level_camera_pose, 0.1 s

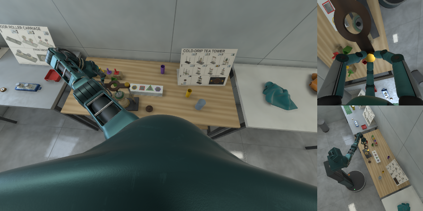R -363 591 430, 1 100 0, -83 0 -56, 22, tips 0 -19 152, 17 10 152, -17 10 152. Base. Camera 883, 0 90 43, 100 0 0
R409648358501600500417500444022t500500500i500500500m500500500 B500500500

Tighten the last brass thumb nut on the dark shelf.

R409648358500600500414500449009t500499500i500500499m499500500
